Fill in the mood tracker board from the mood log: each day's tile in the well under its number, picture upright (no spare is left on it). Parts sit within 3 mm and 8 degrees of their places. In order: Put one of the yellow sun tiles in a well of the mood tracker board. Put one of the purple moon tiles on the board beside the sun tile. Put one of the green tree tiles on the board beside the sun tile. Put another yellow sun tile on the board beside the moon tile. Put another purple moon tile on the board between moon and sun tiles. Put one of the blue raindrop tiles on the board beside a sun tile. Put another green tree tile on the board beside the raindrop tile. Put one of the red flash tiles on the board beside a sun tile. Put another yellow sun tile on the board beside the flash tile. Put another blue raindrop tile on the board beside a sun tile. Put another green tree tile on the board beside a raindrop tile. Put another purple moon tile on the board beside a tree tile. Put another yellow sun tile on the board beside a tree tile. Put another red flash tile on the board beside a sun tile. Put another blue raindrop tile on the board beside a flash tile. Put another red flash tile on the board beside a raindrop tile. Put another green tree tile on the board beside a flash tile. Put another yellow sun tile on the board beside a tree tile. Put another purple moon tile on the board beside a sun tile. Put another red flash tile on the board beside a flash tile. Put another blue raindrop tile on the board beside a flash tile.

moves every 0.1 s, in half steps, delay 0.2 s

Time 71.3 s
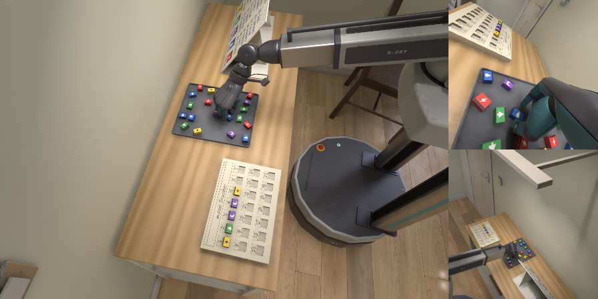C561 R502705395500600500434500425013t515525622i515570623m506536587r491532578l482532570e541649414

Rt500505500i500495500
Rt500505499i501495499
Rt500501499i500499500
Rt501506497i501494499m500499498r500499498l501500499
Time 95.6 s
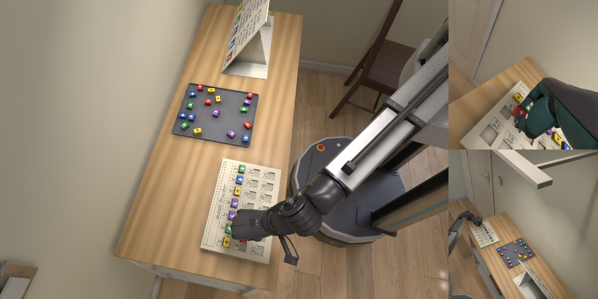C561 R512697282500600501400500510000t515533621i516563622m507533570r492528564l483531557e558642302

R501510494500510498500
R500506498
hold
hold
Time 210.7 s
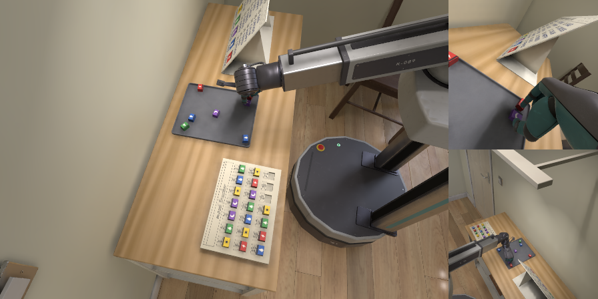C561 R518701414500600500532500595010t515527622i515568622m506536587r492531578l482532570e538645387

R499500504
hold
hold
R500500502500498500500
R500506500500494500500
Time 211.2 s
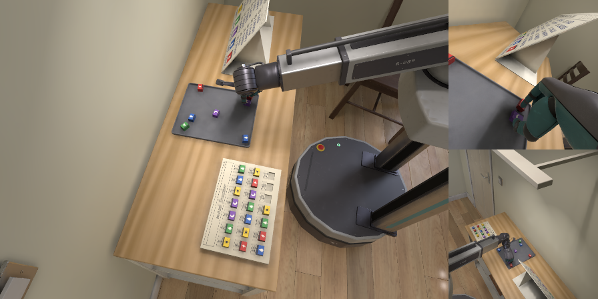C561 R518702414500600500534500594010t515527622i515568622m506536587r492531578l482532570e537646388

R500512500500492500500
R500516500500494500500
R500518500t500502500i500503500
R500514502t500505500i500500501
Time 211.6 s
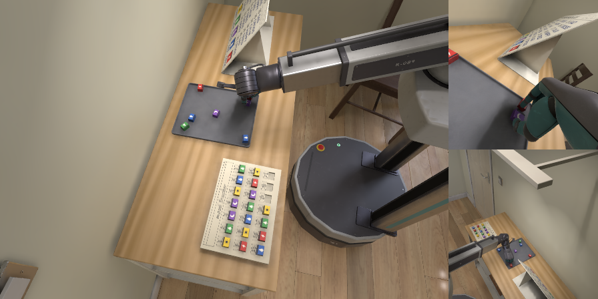C561 R518703414500600500530500596010t515527622i515568622m506536587r492531578l482532570e538647388

R500510502t500505500
Rt500505500
Rt500504500i500498500
Rt500504500i500495499
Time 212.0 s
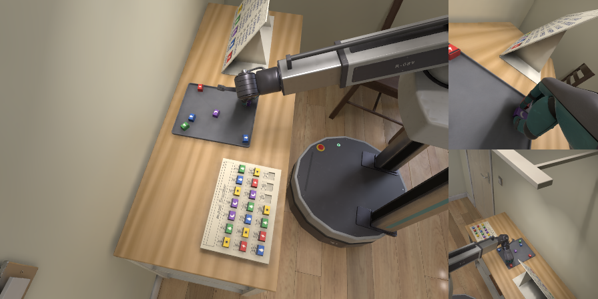C561 R518706414500600500529500596006t515531622i515567623m506536587r492531578l482532570e538650387

Rt500504500i501495499
Rt500503499
Rt501509497i501492499m500499497r500499497l501499498
Rt502515494i502486497m500498496r500499496l501499496
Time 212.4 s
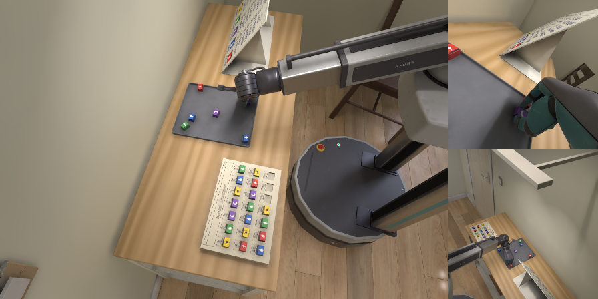C561 R518706414500600500529500596003t515533623i516565622m506536587r492531578l482532570e538650387

R500492502i502485497m500498496r500499496l502499496
R500482502t502514494i502485496m500498496r500499496l502499496
R500472498500494500500m500498496r500499496l502500496
R499468492500488500500m500499496r500499496l501499496
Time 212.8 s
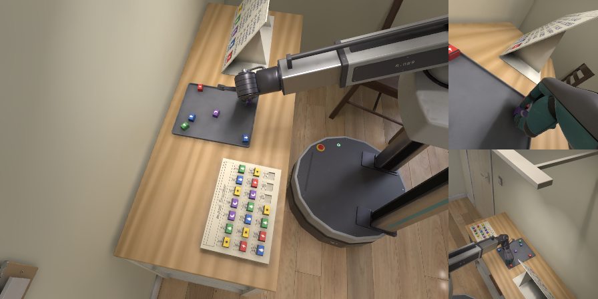C561 R518704414500600500529500596000t515535622i516564623m506534582r492530575l483531566e538648387

R503468476500478500500m500499496r500499496l501499496
R505470460500468500500m500499496r500499496l500499496
R507476442500462500500m500499496r500499496
R509482429498462500500m500499496r500499496
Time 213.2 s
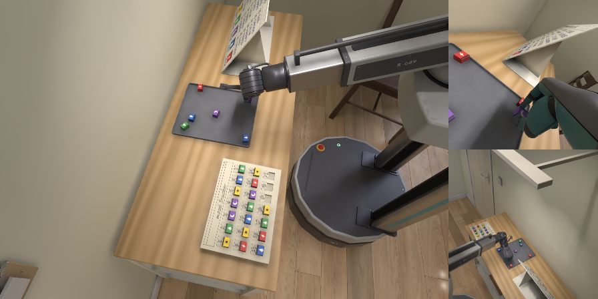C561 R519698410500600501517500599000t515534621i515564622m506533578r492529571l484530561e541644385

R511486419498464500500m500499496r500499496l500501498
R511490415500464500500
R511496413500462500500m500500497r500500497
R514500411498464500500
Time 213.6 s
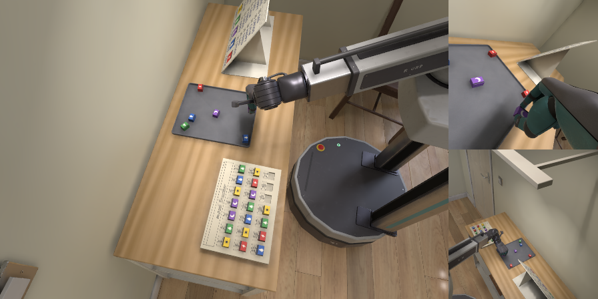C561 R521694393500600501489499599000t515534621i515564622m507532574r492528567l483530558e551640373

R512500411498464500500
R512500411498464500500m500501498r500501498l501500500
R512500411498462500500
R512500411498462500500
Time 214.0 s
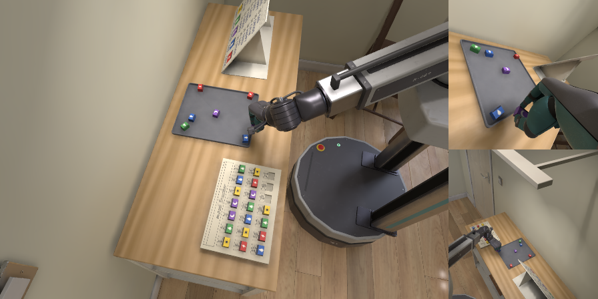C561 R524694373500600501462499592000t515534621i515564622m507532572r492528565l483531557e560639359

R512500411498464500500
R512502411498464498500
R512502411498462498500
R510500410498462500500
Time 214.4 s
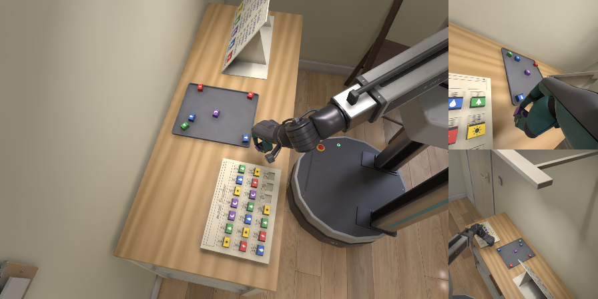C561 R527694353500600501438499578000t515534621i515564622m507533570r493529565l484531557e568639346

R511500413498464500500
R511502413498464500500
R509506418496464499500
R507512428496462499500
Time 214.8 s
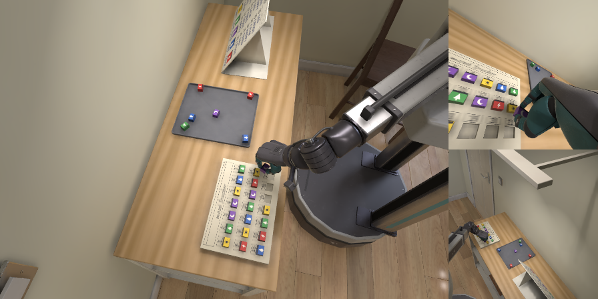C561 R530694333500600502419499558000t515534621i515564622m507533570r493529565l484531557e574639335

R507518442498464500500
R506520454498466500500
R502518470498472500500
R500516482498480500500
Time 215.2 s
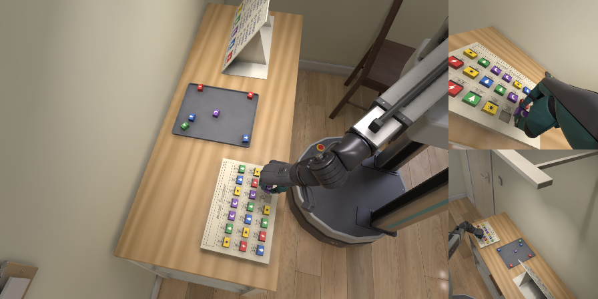C561 R532698317500600501405499531000t515534621i515564622m507533570r493529565l484531557e579642327

R501512492
R500506498
R498502502498498500500
hold
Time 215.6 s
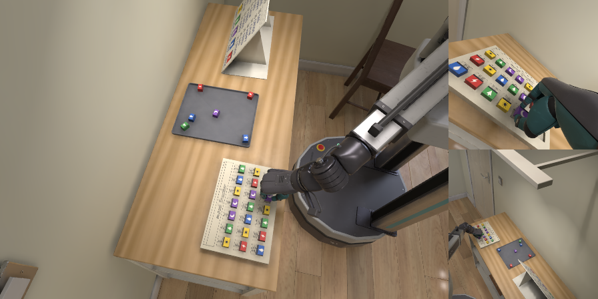C561 R532700314500600501402499522000t515534621i515564622m507533570r493529565l484531557e579644327

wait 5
R498500504
hold
hold
hold
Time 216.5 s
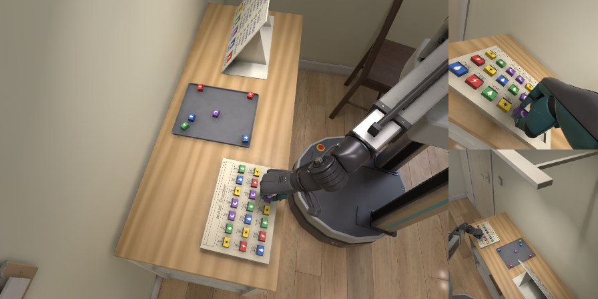C561 R532700314500600500402500521000t515534621i515564622m507533570r493529565l484531557e579644327

R500502500502500500500
R502506500
R500508500502498500500
R500506502t501511497i502489498
R500508502t500504499i500496499
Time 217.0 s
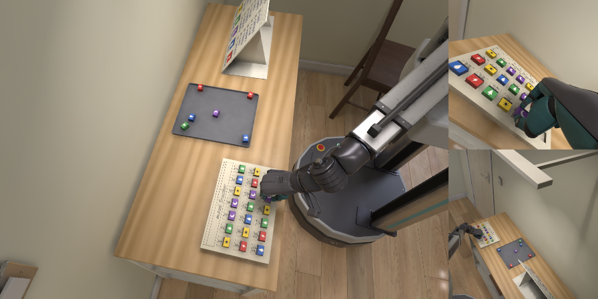C561 R532701314500600502402499521000t515534621i515564622m507533570r493529565l484531557e579645327

R500508502t500499500i500500499r500500499
R498506502i500501500r500500499
Rt500499500r499500500
Ri500501500r499500500
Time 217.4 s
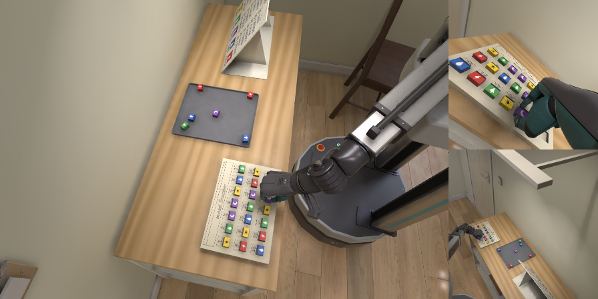C561 R532703314499600502402499520000t515533622i515565623m507533570r493529565l484531557e580646326

Rt500497500i500503500r500500499
Rt500491500i499509500m500500504r500500503l500500503
Rt500489500i500509500m500501506r500501506l499500508
Rt500492500m500502511l499500506
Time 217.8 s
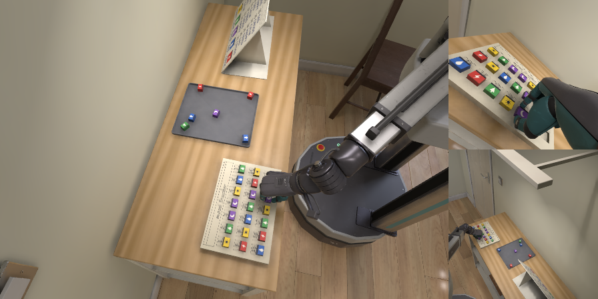C561 R532703314499600502402499520003t515532622i515566623m507533570r492528565l484531557e579646326

Ri500502500m500501506l499502507
R500494502i500499500m500500507r499501503l500501506
R500486502m500501506r499501503l500501506
R498480504500502500500r499501503
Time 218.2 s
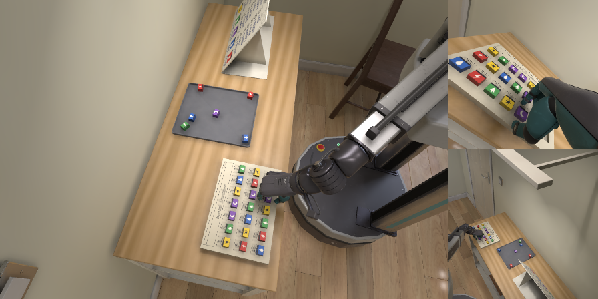C561 R532703314499600502402499520018t515522622i515575623m507534579r492529571l482531563e579646326

R495474509500506500500r500501503
R489474521500512500500t500501500m499502502r500501503l500501503
R483478534500520500500t500506499i500495500m500501500r500500501l501501501
R473482551498524500500t500501500i499500500m500501501r500500501l501501502
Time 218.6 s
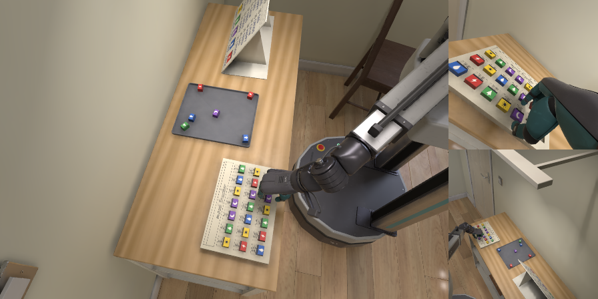C561 R532699315499600502403499522018t515521622i515574623m507535585r491531576l482532569e579643327

R465488566500526500500t500503500i500498500l501500501
R461492580500526500500t500497501i500502500l500500501
R456496587500526500500
R454500593500526500500t500498500
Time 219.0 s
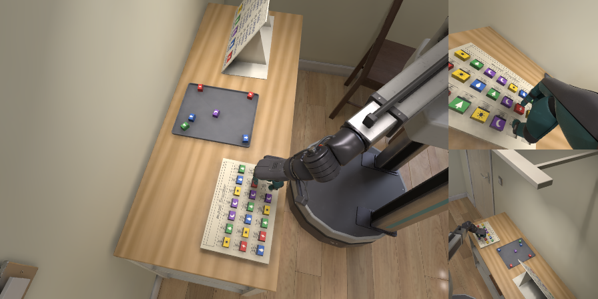C561 R527695325500600502408499538015t515524622i515572623m507536586r492531578l482532570e574640331

R454500593502526500500
R454500591502526500500
R454500591500526500500
R454500593500526502500
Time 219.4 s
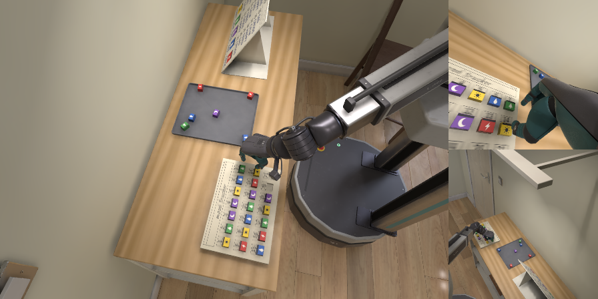C561 R516695346501600501418500558018t515522622i515573623m507536586r492531578l482532570e561640346

R454498593502526502500
R454498593502524500500
R454500593502524500500
R454502593502526500500
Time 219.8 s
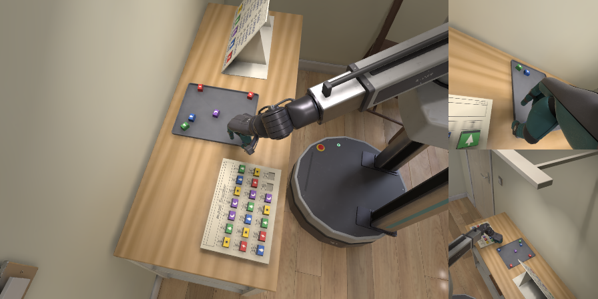C561 R506695366500600501431500572018t515522622i515573623m507536586r492531578l482532571e550640358

R454500591500526500500
R454500591500526502500
R454500591502526502500
R456500591502526500500
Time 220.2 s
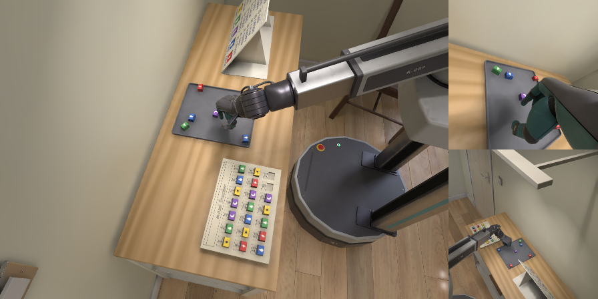C561 R498695384501600500444500583018t515522622i515573623m507536586r492531578l482532571e540640368

R454500591500526500500
R454500593500524500500
R454500593502524500500
R456506587502526502500
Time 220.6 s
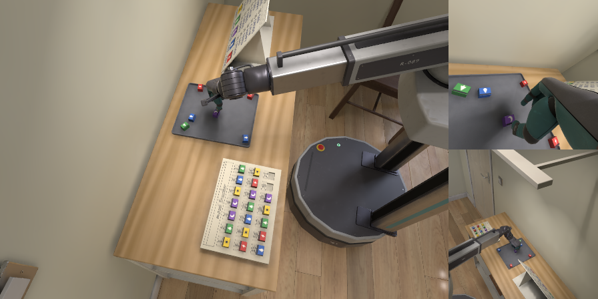C561 R486695406501600500464501593018t515522622i515573623m507536586r492531578l482532570e523641385

R461518580502526502500
R467524568502526500500
R473522555500524500500
R480516542500520500500
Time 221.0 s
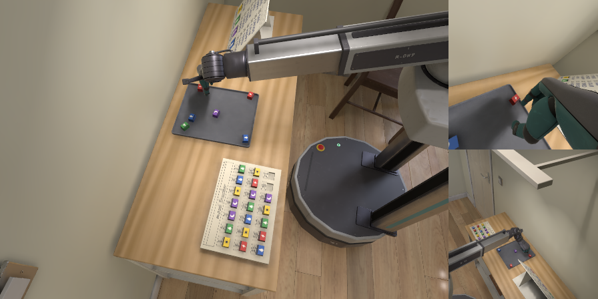C561 R478697422500600500480500598018t515522622i515573623m507536586r492531578l482532570e512643395

R488514527500516500500
R494510515500510500500
R497506508
R498504504502502502500
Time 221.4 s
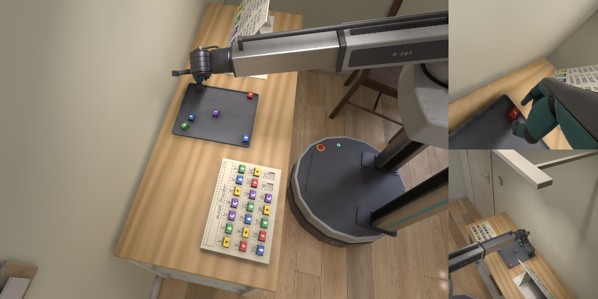C561 R474701431500600500495500600018t515522622i515573623m507536586r492531578l482532570e503646402

hold
R500500502500500500500
hold
hold
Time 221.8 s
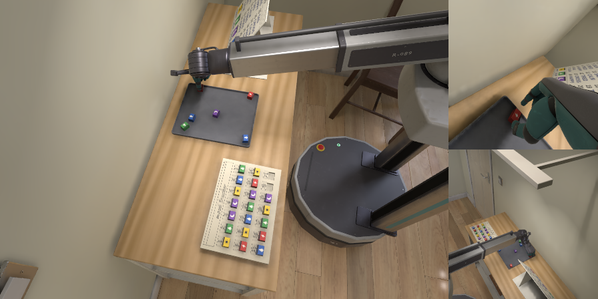C561 R473702432500600500498500600018t515522622i515573623m507536586r492531578l482532570e503647403

hold
hold
R502500500
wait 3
R502504500
R504510501
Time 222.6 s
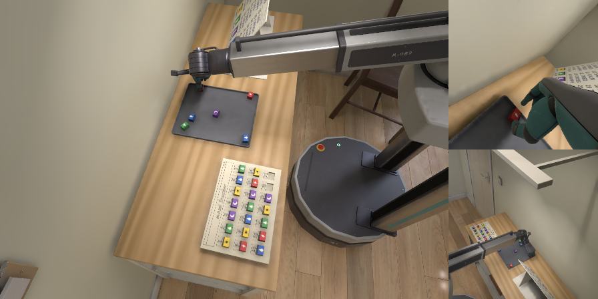C561 R473702432500600500498500600018t515522622i515573623m507536586r492531578l482532571e503647403

R504514501
R502516502t500502500i500499500
R502514502t500505500i500496500
R500510502
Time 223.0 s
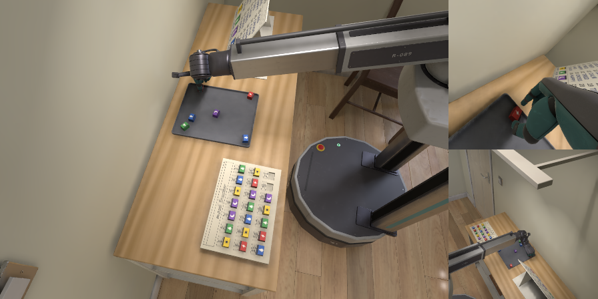C561 R474704432500600500498500600018t515522622i515573623m507536586r492531578l482532570e503649402

R500504502t500504500i500495500
Rt500504500i500495499
Ri500495499
Rt500501500
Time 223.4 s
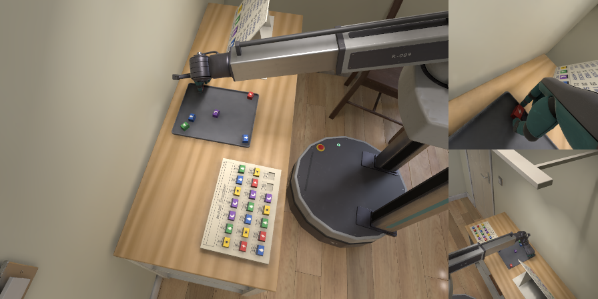C561 R474706432500600500498500600010t515528622i515568623m507536586r492531578l482532570e503651402

Rt500504499i500497500r500500499l501500500
Rt501510497i501492499m500499496r500499496l501500497
R500498502t502515495i502486497m500498496l502499496
R500490502m500498496r500499496
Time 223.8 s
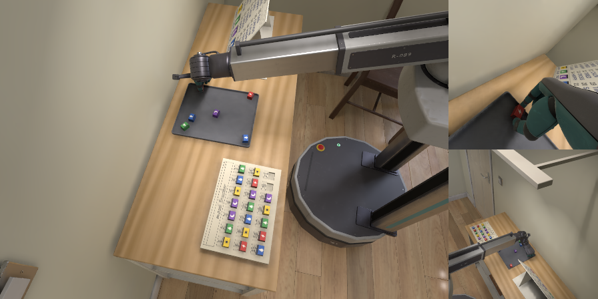C561 R474706432500600500498500600008t515529622i515566623m507536586r492531577l482532570e503651402

R500482502t501514496i502485497m500498496r500499496l502500496
R502474498500494500500m500498496r500499496l502499496
R505468495500488500500m500499496r500499496
R509466489500478500500m500499496r500499496l501499496
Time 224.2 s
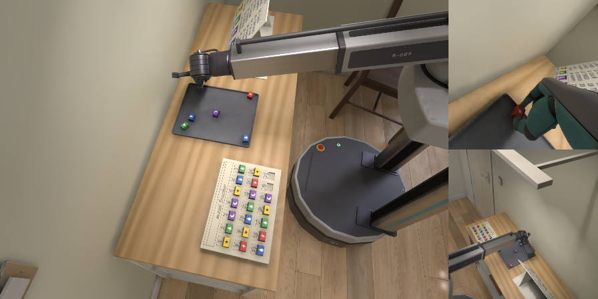C561 R474703432500600500497500600005t515530622i515566623m507534581r492530573l483531565e503649402

R512468481500468500500t502515495i502487497m500499496r500499496
R520474472500462500500i502488497m500499496r500499496l500500497
R525482465498462500500t502516494m500499496r500499496l500500498
R527488459498462500500
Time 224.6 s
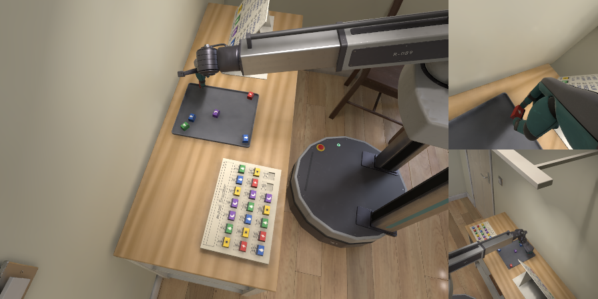C561 R477696427500600501474499597005t515529622i515565623m507532576r492528569l484530560e513642400

R528490455500462500500t502514495i502486497m500500497r500500496l500501498
R530494455500464500500
R530498455498464500500t501513496i502484497m500500497
R530500455498462500500
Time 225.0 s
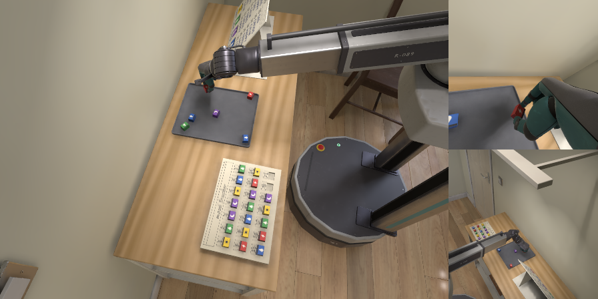C561 R482693419500600501451499587004t515530621i516566623m507532572r492528566l483530558e522640396

R530500455500462500500r499501498
R530500455500462500500
R530500455498464500500t502515495i502488497
R530500457498464500500
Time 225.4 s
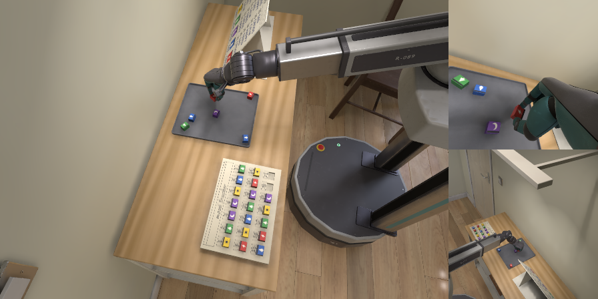C561 R489694408500600501428499570005t515529622i516564623m507532570r492529564l483531557e535639392

R530500457498462500500
R530500455498462500500
R530500455498462500500
R528500455498462500500
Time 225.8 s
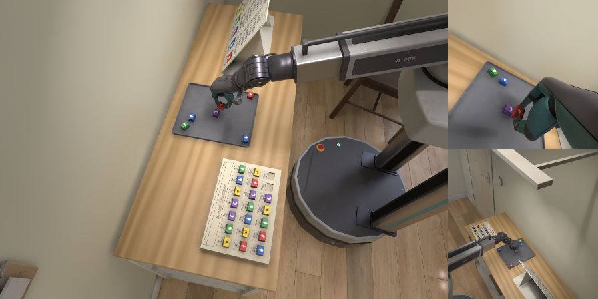C561 R497694397500600501410500544005t515529622i516564623m507532570r492529564l483531556e548639389

R528500457498464500500
R530500457498464500500
R530500455498462500500
R528500455498462500500
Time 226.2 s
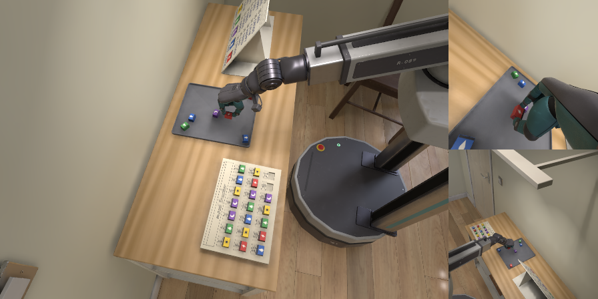C561 R502694388500600501402500521005t515529622i516564623m507532570r492529564l483531556e554639387

R528500455498462500500
R530500455498462498500
R530500457498462498500
R528500457498464500500
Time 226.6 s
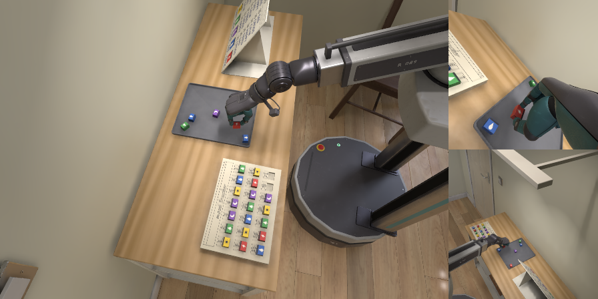C561 R509694378499600501400499492005t515529622i516564623m507532570r492529564l483531556e560638385

R530500455498464500500
R530500455498462498500
R528500455498462498500
R528500455498462498500
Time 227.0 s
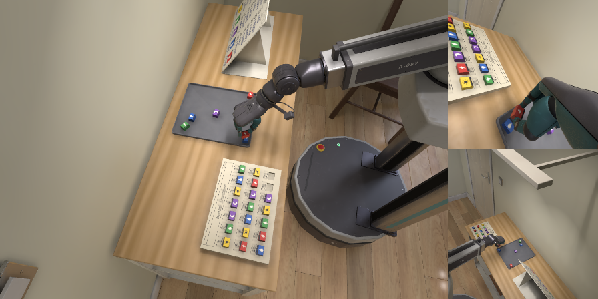C561 R515694368499600501406500465005t515529622i516564623m507532570r492529564l483531556e564638383

R530502455498462498500
R530502455498462498500
R530500455498462498500t503516495i501488497
R528500455498462498500
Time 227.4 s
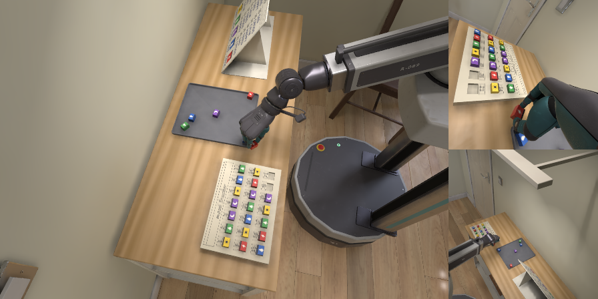C561 R522694357499600502420500440005t515529622i516564623m507532570r492529564l483531556e566638380

R528500455498462498500
R530500455498462498500
R530502457498462498500
R525508459498462498500
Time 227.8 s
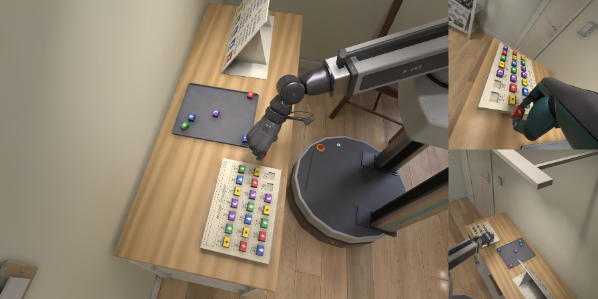C561 R529694346499600501443501418005t516529622i515564622m507532570r492529564l483531556e566638375

R523516465498462498500
R520520470498462498500
R515520478498464498500
R508518485498472500500
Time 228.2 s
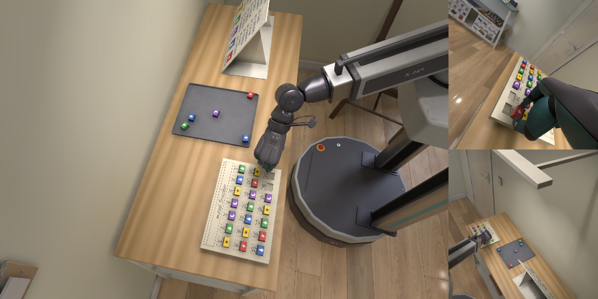C561 R534696338499600501466501406005t516529622i515564622m507532570r492529564l483531556e565639371

R505516493498482500500
R502510496500490498500
R500506500500496498500
R500502502
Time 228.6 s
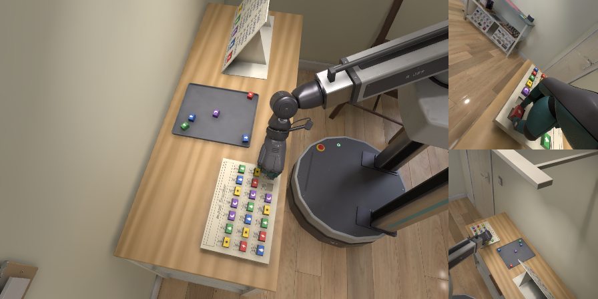C561 R536700335499600501484500401005t516529622i515564622m507532570r492529564l483531556e561643369

hold
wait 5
R498500504
hold
hold
